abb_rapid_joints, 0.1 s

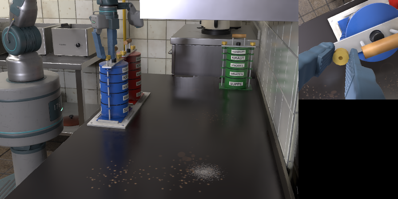R joints 25 15 106 0 59 19, 470 -208 258, 0 0 -100, 70 71 0, 24. Torso joints 19. Base. Camera 770 -1426 505, -12 94 -32, 99 13 0
MoveAbsJ [25.3,14.5,105.8,0.1,59.5,19.0], vmax, fine, tool0;
g_MoveTo 23.8;
Set_torso [18.6];
Set_base [0.0,0.0,0.0];

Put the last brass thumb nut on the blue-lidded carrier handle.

MoveAbsJ [25.4,14.8,106.3,0.1,58.7,18.9], vmax, fine, tool0;
g_MoveTo 0.5;
Set_base [0.0,0.2,0.0];
